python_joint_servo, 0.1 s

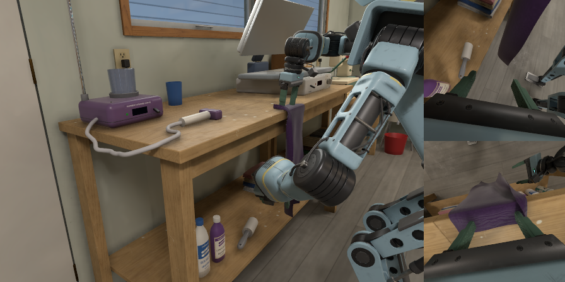R joints 128 15 -92 107 -93 88 -88, 453 1 875, 14 0 -99, -1 100 0, 86. L joints 46 41 -51 94 -109 45 -57, 417 155 530, 14 -62 -77, -98 -20 -1, 78. Torso joints 326. Camera -20 1035 1064, 61 -74 -28, -78 -63 -4
right.servo_j([2.230, 0.258, -1.601, 1.869, -1.629, 1.540, -1.538])
right.gripper.move(0.086)
left.servo_j([0.806, 0.722, -0.882, 1.632, -1.897, 0.778, -0.988])
left.gripper.move(0.078)
torso.move(0.326)

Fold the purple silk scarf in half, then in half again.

right.servo_j([2.223, 0.253, -1.602, 1.860, -1.627, 1.536, -1.541])
right.gripper.move(0.094)
